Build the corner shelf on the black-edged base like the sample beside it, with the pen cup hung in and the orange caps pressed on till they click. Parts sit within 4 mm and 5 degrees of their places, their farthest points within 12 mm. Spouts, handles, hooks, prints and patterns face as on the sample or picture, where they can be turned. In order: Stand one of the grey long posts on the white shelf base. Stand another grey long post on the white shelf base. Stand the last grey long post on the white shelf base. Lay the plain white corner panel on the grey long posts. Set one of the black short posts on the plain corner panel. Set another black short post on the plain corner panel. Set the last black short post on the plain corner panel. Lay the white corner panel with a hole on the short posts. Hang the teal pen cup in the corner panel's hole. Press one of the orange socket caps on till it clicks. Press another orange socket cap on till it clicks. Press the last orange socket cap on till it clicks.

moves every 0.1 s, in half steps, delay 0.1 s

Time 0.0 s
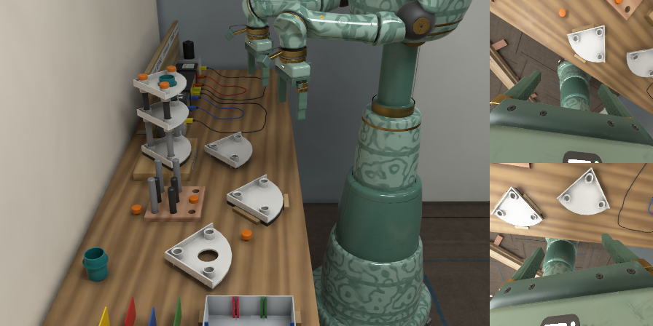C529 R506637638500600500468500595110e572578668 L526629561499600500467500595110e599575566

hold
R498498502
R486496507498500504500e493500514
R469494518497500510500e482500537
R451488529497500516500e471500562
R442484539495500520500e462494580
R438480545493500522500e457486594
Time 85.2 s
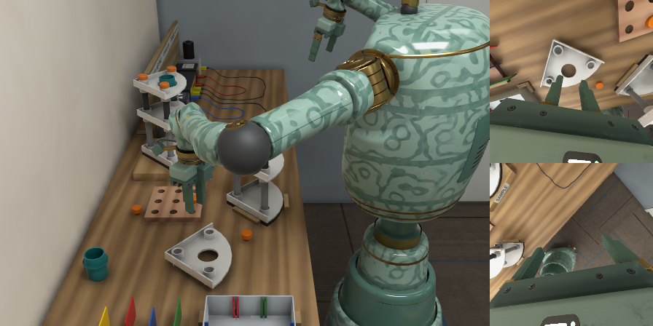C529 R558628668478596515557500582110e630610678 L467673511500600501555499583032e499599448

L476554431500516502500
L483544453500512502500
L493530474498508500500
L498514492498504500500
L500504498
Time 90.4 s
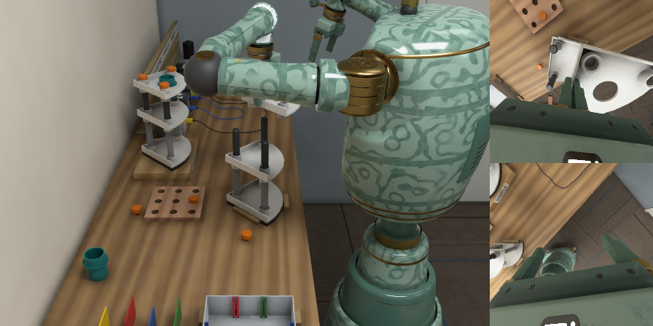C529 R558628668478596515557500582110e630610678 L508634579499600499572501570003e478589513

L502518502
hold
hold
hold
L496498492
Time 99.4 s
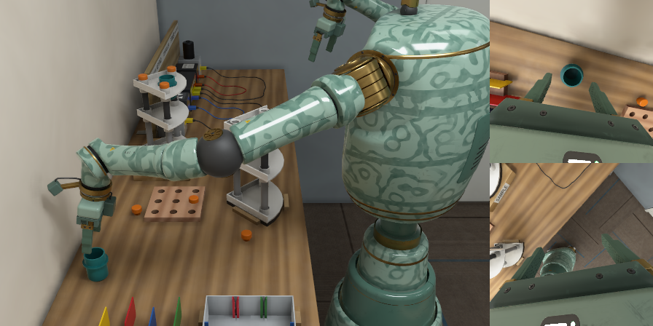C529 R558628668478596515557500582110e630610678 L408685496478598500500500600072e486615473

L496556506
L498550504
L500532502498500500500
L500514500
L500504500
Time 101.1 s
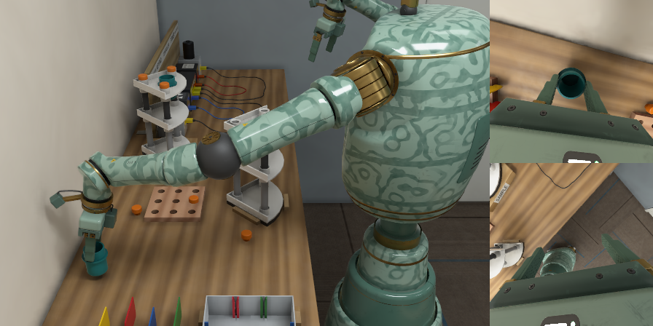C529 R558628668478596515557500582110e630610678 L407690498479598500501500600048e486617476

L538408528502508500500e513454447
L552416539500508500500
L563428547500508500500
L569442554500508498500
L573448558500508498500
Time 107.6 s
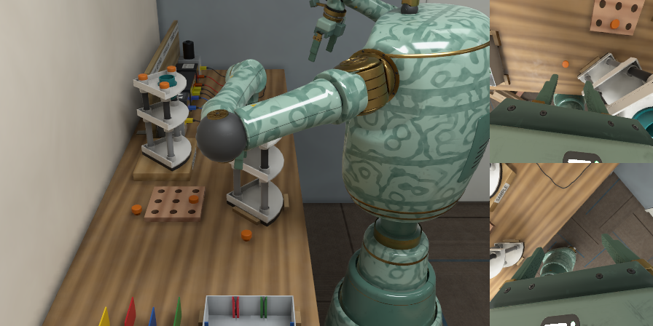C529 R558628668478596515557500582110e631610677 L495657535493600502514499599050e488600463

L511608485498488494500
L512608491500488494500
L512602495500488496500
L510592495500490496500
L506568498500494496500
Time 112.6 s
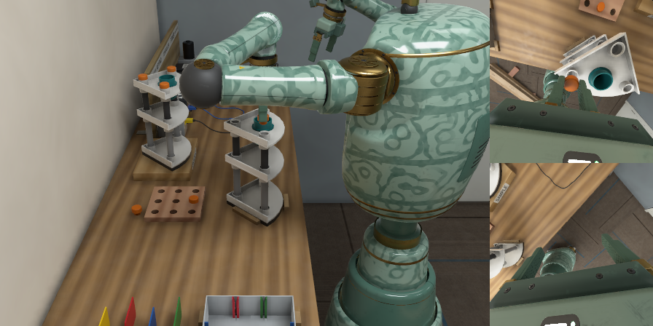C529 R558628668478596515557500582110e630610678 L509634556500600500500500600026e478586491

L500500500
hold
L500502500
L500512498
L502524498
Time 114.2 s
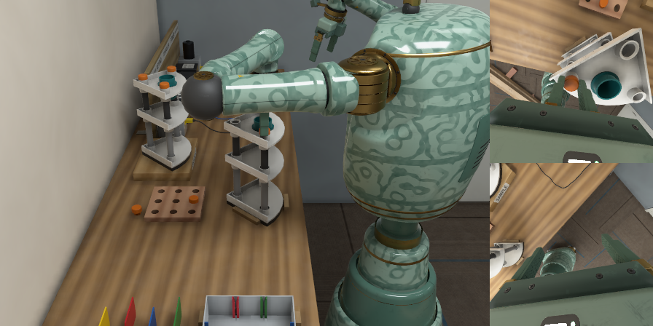C529 R558628668477596515557500582110e631610677 L510643556499600500500500600026e478592491

L500504498
L500500498
L502500498500500500516
hold
hold
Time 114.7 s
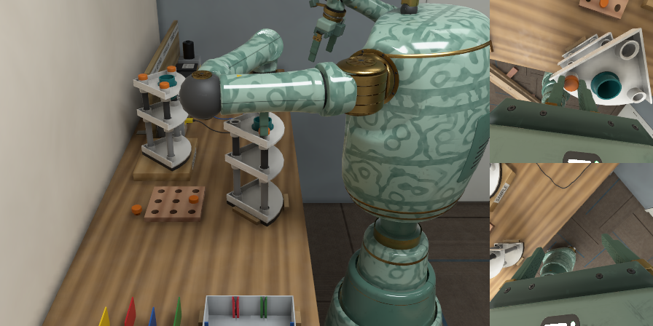C529 R558628668478596515557500582110e630610678 L510643556500600500500500600026e478592491

hold
L500496500
L500486500
L498474500
L480468497500496500500
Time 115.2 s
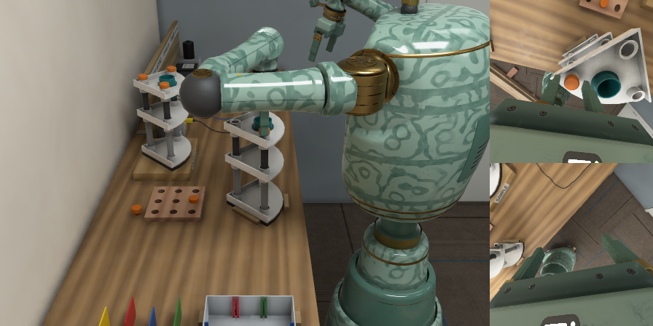C529 R558628668478596515557500582110e631610678 L510641556500600500500500600042e478591491

L458474494500492500500e505492478
L429498490500488500500e506514466
L411526489500486500500
L403544493500486500500
L404550503500486500508
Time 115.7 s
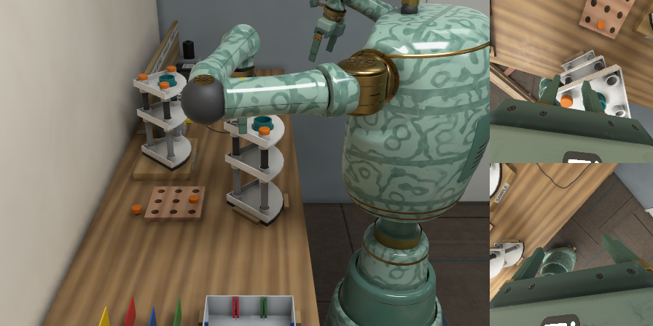C529 R558628668478596515557500582110e630610678 L491643554500600500489500599042e480593483

L407552519500488502500
L412552535500488502500
L420554548500488502500
L427556556500488502500
L439568555502488502500
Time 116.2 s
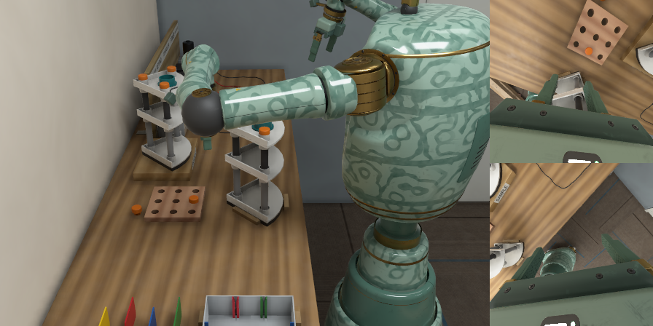C529 R558628668478596515557500582110e630610678 L468657564501600499478501598050e479602493

L450582547502488502500e505554556
L464594534502488504500
L477602523500486504500
L489602515500488502500
L496594506502490502500
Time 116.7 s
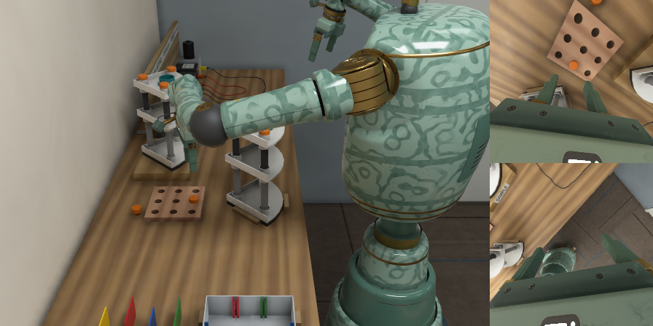C529 R558628668478596515557500582110e630610678 L459679572501600499467501595050e480613503

L500572502502492502500
L502544502
L502520502
hold
hold
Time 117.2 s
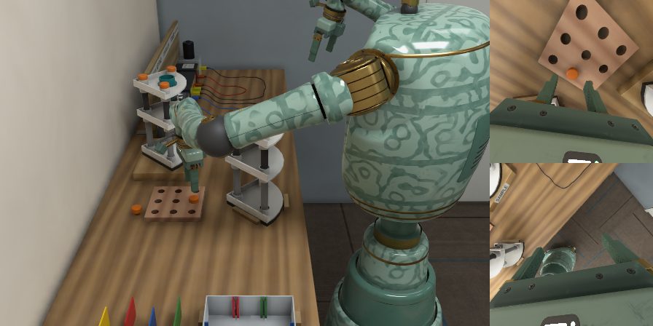C529 R558628668478596515557500582110e631610678 L459692572500600500463500593050e483621506

hold
L502510502500498500500
L502526502
L502544504
L502556504
L504550502
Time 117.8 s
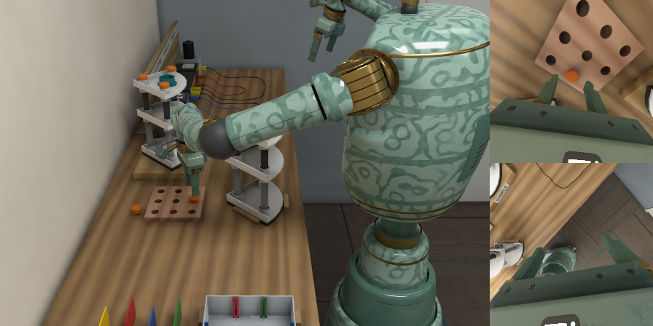C529 R558628668478596515557500582110e631610678 L459699573500600500462501593050e485626509

L502532500502500502500
L500514500
hold
hold
L500500498500500500460
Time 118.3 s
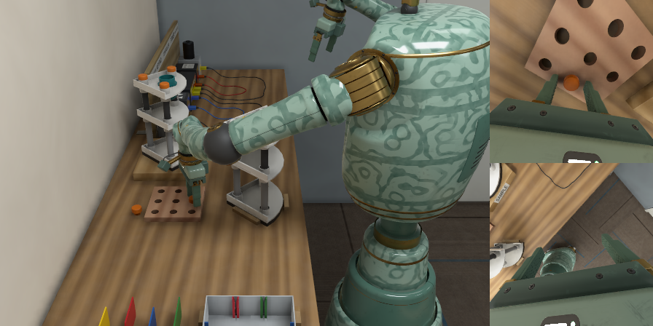C529 R558628668478596515557500582110e630610678 L459705573500600501463499593050e486628510

L500500498500500500460
L500498500500498500460
L502498500500500500490
L502498500500500500490
L500500498500500500490
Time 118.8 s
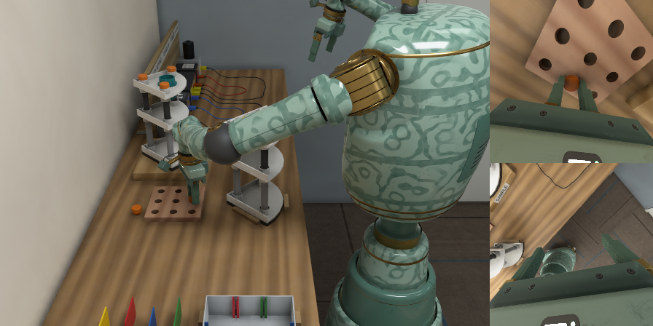C529 R558628668478596515557500582110e631610678 L459705573500600501462499593026e486628510

hold
hold
hold
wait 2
L500486500
L500468500
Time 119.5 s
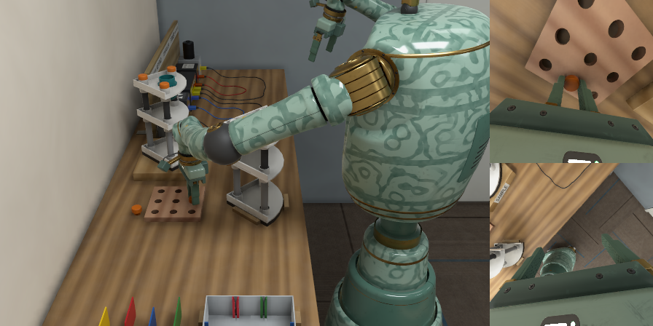C529 R558628668478596515557500582110e631610678 L459705573500600500462499593026e486628510

L500442502500504500500
L502420500500506500500
L502406500500508500500
L502398502500510498500
L509394510498512498500
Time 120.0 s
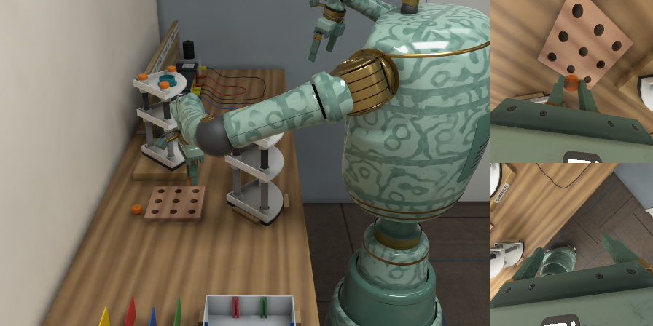C529 R558628668478596515557500582110e631610678 L459686574499600501467499594026e483620505

L517396515498512500500
L527402527500512500500
L536410538500512498500
L549424549498512498500
L559436557500512500500
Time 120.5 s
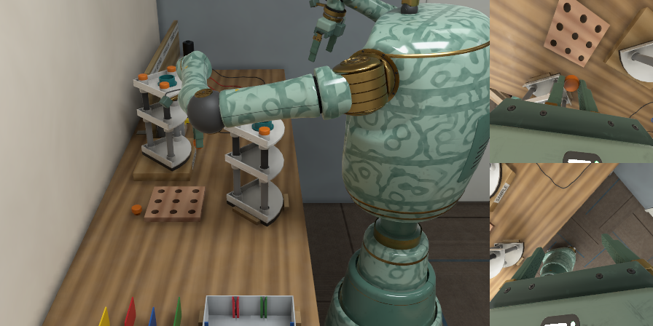C529 R558628668478596515557500582110e630610678 L466661580500600501477499597026e479607507

L569440558500512500500
L575442550500512500500
L580444540500510500500
L586446527500510498500
L589446513500512498500
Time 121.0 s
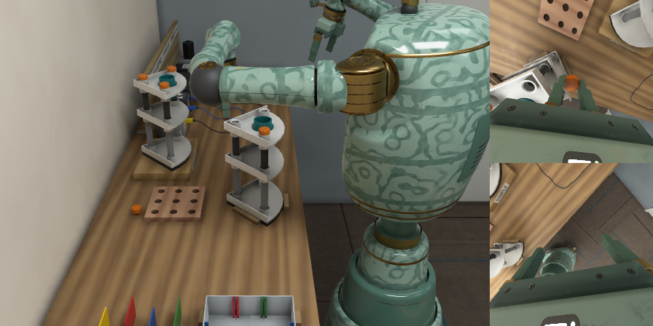C529 R558628668478596515557500582110e630610678 L486645593499600500487500599026e480597520

L590448503500512498500
L588454497500512498500
L580464498500512498500e507472520
L558482497500508500500e505488514
L534500498500504500500
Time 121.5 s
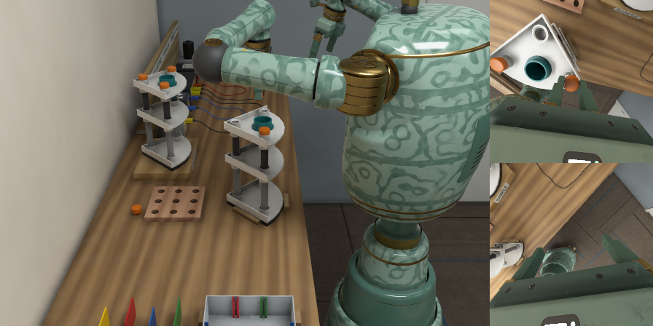C529 R558628668478596515557500582110e630610678 L509634593499600500499500600026e482586527

L516504499
hold
hold
hold
L500512498
L500524496
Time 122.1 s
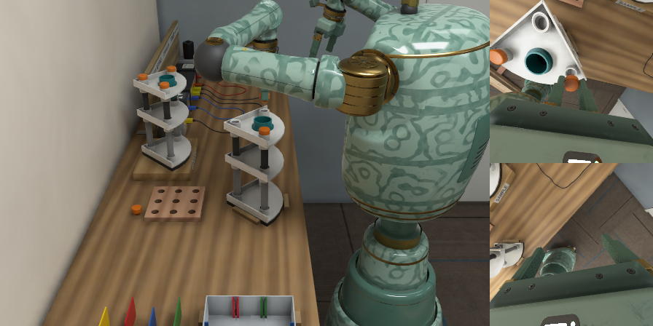C529 R558628668478596515557500582110e630610678 L511634593500600500499500600026e482586527

L500532496
L498532498
L500530498
L500526498
L500524498
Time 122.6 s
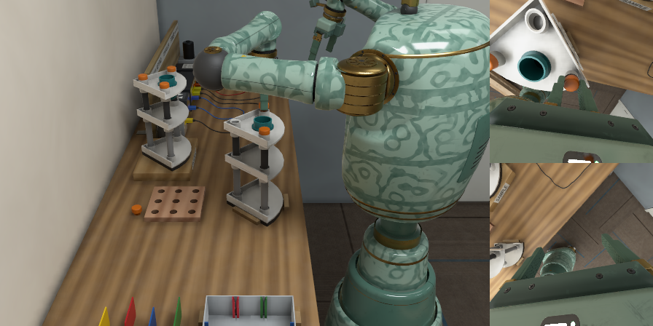C529 R558628668478596515557500582110e630610678 L511642593500600500499500600026e481591527

L498522498
L498528496
L498532496e500528500
hold
L496530496498500498500
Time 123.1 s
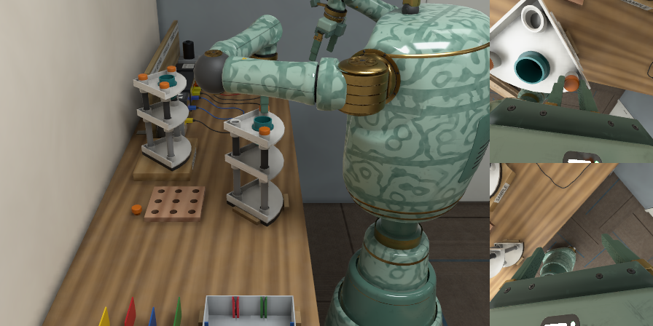C529 R558628668477596515557500582110e630610678 L511644593499600500499499600026e481593527

hold
hold
L498516498
L500502498
L500500498
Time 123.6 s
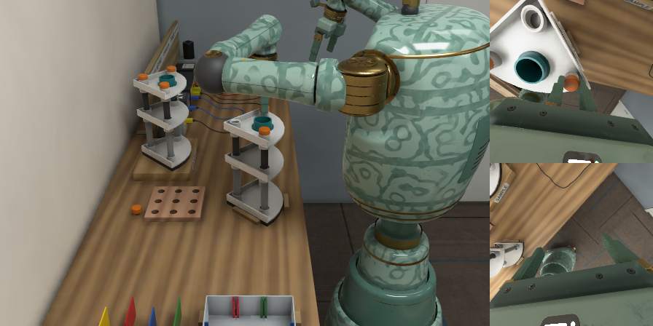C529 R558628668478596515557500582110e630610678 L511644593500600500499500600026e481593527

L500500498500500500516
hold
hold
hold
L502496500
L502486500
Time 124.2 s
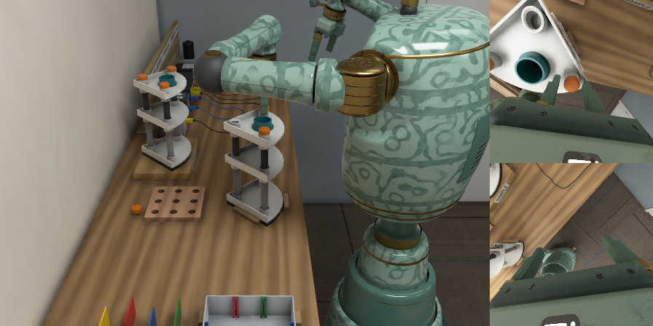C529 R558628668478596515557500582110e630610678 L510644593500600500499500600042e481592527

L498474500500502500500
L484460499500504504500
L466458496500506508500
L438478493503510510500e495500480
L413508491503510510508
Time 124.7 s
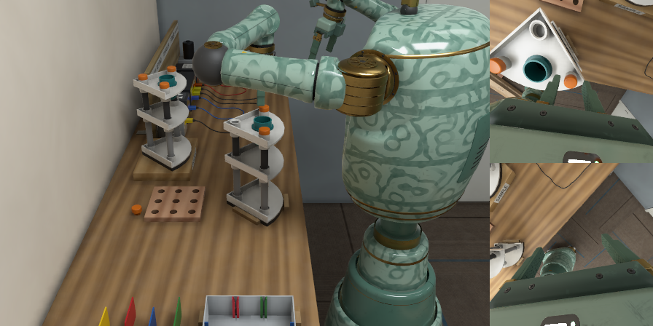C529 R558628668478596515557500582110e630610678 L505636593496600501503499600042e481588524

L403532491503510512500
L403544491503510512500
L405548489503510512500
L407550487501510512500
L407550483501510512500
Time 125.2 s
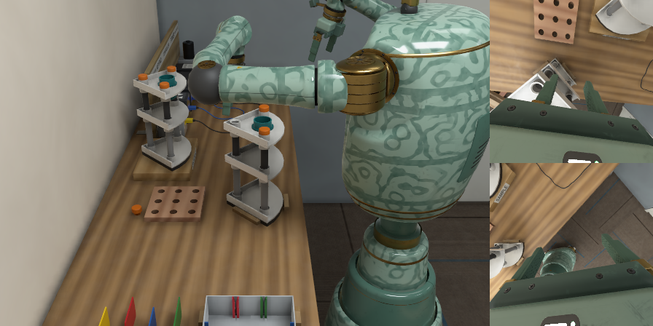C529 R558628668478596515557500582110e631610678 L480645590487599503513498599050e479599516

L409550479503508510500e502552472
L410550473503508510500
L412550469503508512500
L412550465503508512500
L416550460503510510500
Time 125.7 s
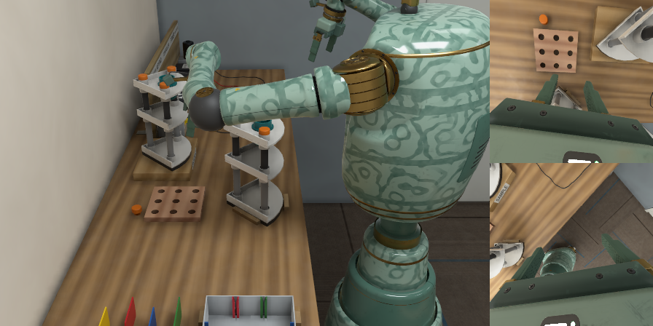C529 R558628668478596515557500582110e631610678 L458657585479598506520498598050e480609510

L418550456503510510500
L419550454503508512500
L421550450503508512500
L423550448505510512500
L427556450503510512500
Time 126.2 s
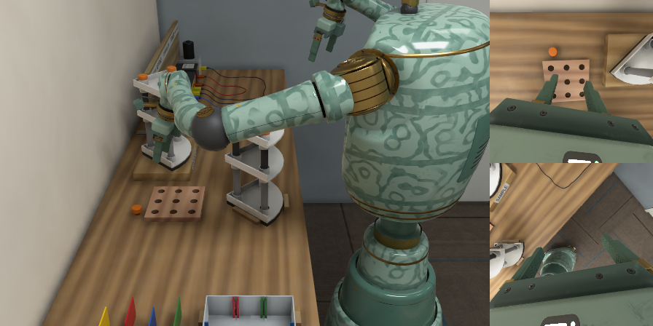C529 R558628668478596515557500582110e631610678 L436671574472595509528499596050e481616502

L432562456503510512500
L444568465503508512500
L458568472503508510500
L477554485502506508500
L490536495502504506500
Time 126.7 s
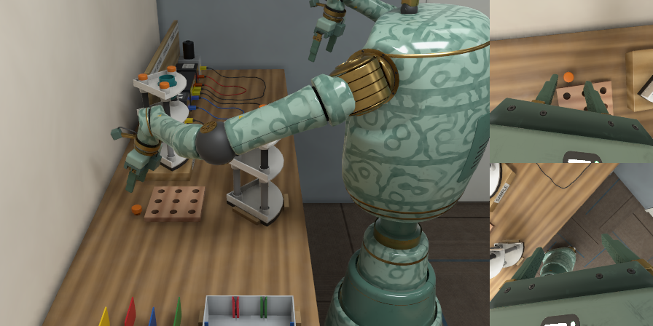C529 R558628668478596515557500582110e631610678 L419689562464592514537500593050e484624500

L498518500
hold
hold
hold
L500512502
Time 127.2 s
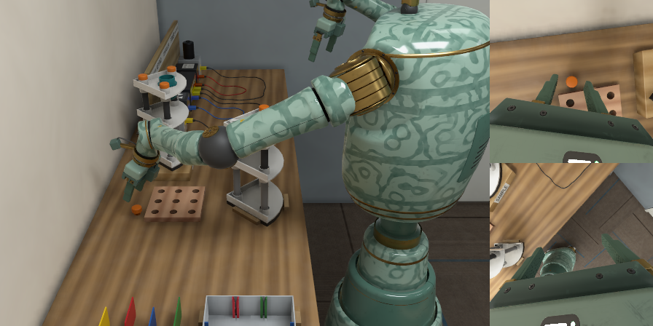C529 R558628668478596515557500582110e631610678 L418693562462591515538500593050e485625500

L500526506
L502544508
L502556508
L502548506
L500530502
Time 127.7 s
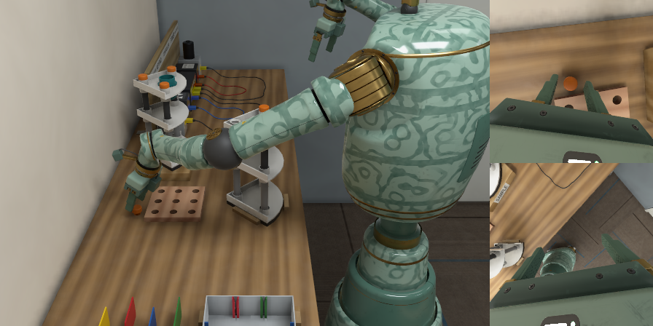C529 R558628668478596515557500582110e630610678 L418704564463591515538500593050e487630507

L502516498
hold
hold
L500498500500500500460
L500498500500500500460
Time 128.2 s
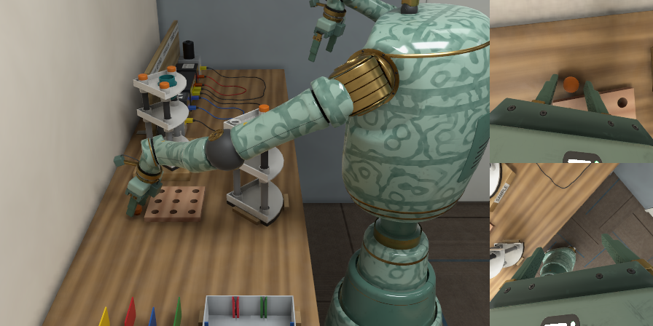C529 R558628668478596515557500582110e631610678 L418706564462591515538500593032e488630508

L500498500500500500468
hold
hold
hold
L500484500
L500466500
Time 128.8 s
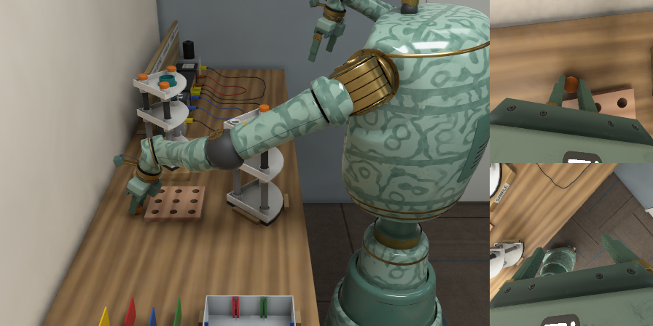C529 R558628668478596515557500582110e631610678 L418705564462591515538500593024e487630507

L502440500
L506416500e480464459
L516398503
L528396504
L542398508
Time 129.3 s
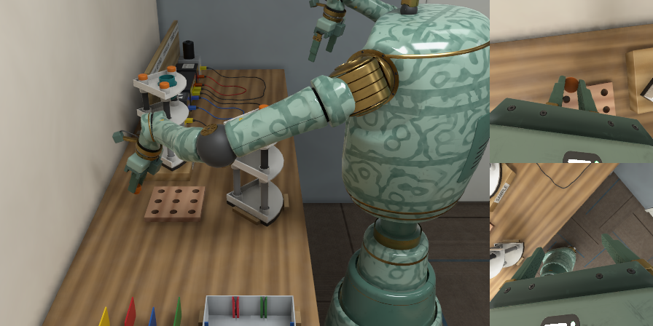C529 R558628668478596515557500582110e630610678 L421686564462591515538500593024e484624499

L559406511
L573416512500500500500
L581426514
L587434515
L591440515
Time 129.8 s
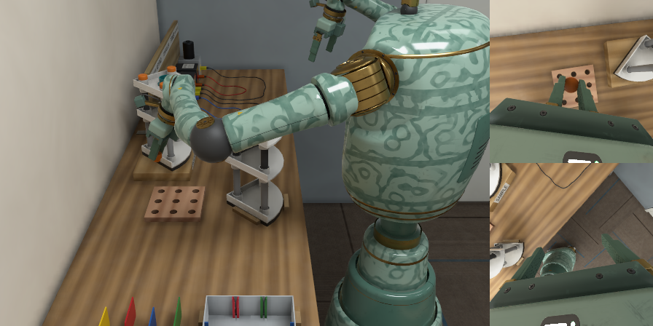C529 R558628668478596515557500582110e630610678 L441661568462591516538500593024e482614489

L595440517
L595440517
L593438517
L593440515
L593440517
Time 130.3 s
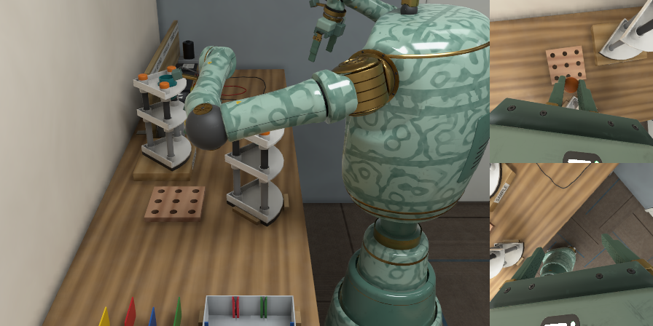C529 R558628668478596515557500582110e630610678 L463647571461591516538500593024e480609490

L595440517
L593446517
L585456515
L563476511
L540492506
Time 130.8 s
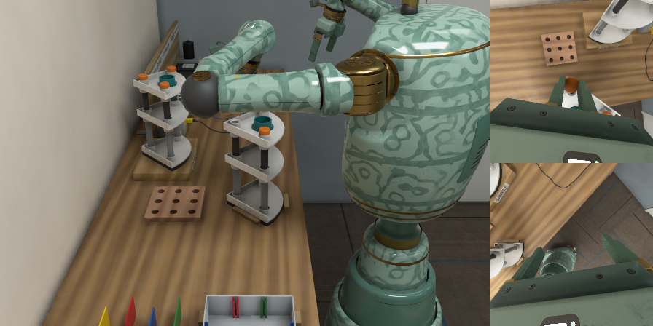C529 R558628668478596515557500582110e630610678 L486634575462591516538500593024e477595500

L520500503
hold
hold
L500500498
L500502498
L500512500
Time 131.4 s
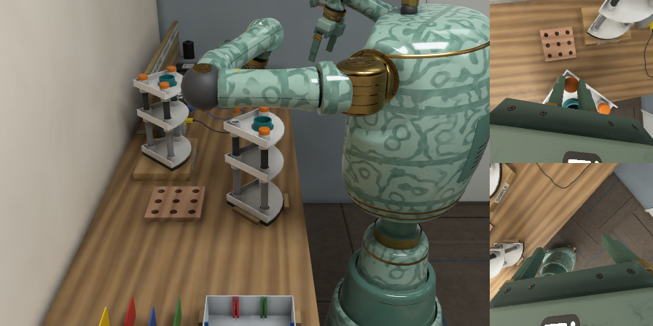C529 R558628668478596515557500582110e630610678 L490634575462591515538500593024e477592503

L500522500
L500530498
L500532498
L500530498
L500526498
